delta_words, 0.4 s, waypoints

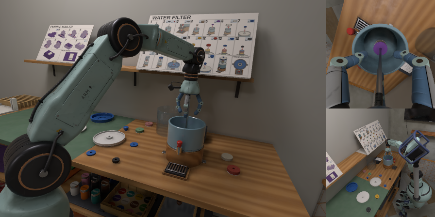R 125 246 767, -1 100 -1, 29 1 96, 67, tips 0 -41 146, 36 21 146, -37 21 147. Base. Camera 484, 2 29 96, 100 -5 0

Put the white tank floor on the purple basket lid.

R up 66 away 1 open 1t500499500i500500500m499500500 B500500500
